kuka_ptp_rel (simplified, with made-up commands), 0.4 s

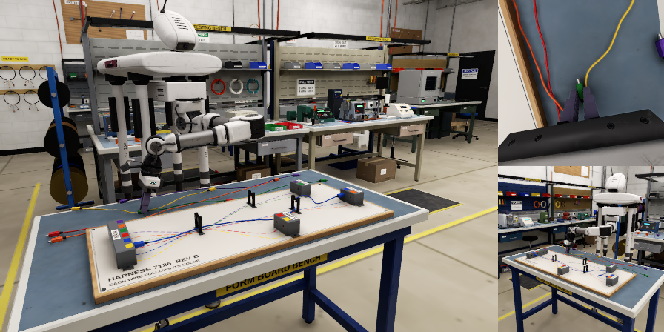R joints -13 92 96 128 96 69 -11, 464 -352 17, -6 -26 -96, -97 26 -1, 11. Torso joints 614. Base. Camera 1488 -805 437, -71 66 -25, 68 73 -1

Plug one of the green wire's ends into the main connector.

PTP_REL {A1 -1.00, A2 4.22, A3 -8.23, A4 -0.32, A5 -8.83, A6 3.86, A7 1.65}
GRIP(0.0)
